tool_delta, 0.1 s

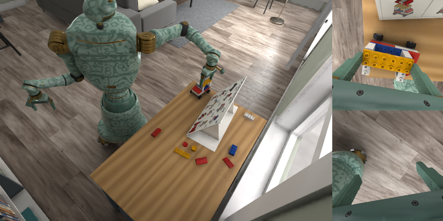R -779 1061 844, 0 100 -1, -99 0 -14, 110. L 329 887 996, 0 100 0, -74 0 -67, 95. Base. Camera 1741, 4 78 63, 100 -6 0

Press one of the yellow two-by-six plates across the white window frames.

R500500500 L499500501500500500490 B500500500
